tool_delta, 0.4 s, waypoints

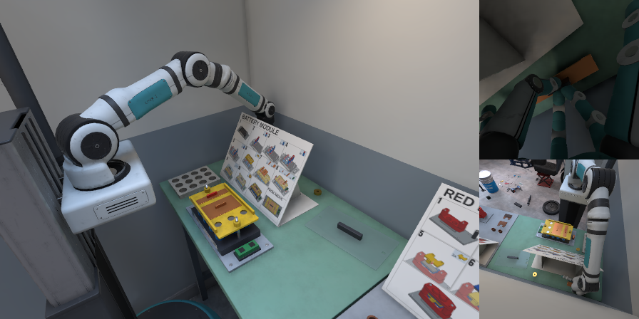R 84 630 1093, 6 100 4, 86 -7 51, 3, tips 0 -9 146, 105 -34 135, 6 8 147, -6 8 147, -105 -34 136. Base. Camera 656, -5 49 87, 100 10 0

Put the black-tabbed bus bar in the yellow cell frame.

R523495433500497510497t500515490i490503507m492489491r508489491l507502505 B500500500
